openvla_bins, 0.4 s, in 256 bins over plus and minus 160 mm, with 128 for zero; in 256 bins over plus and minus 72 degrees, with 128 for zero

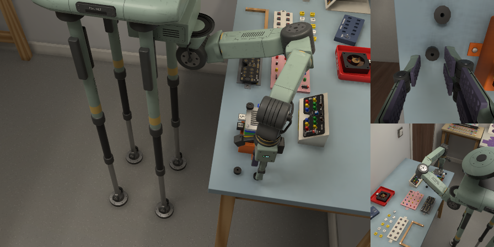R 216 130 1159, 1 64 77, 11 -77 63, 34. Base. Camera 1025, 0 -64 -77

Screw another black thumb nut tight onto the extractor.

128 129 129 128 128 128 72 128 128 128
